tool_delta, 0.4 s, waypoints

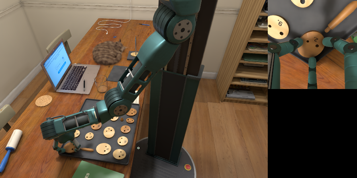R -321 799 491, 0 100 0, 3 0 -100, 50, tips 0 -31 153, 29 17 153, -30 17 152. Base. Camera 827, -1 67 75, 100 2 0

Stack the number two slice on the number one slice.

R501500491500500500485t500510496i488493496m512493496 B500500500
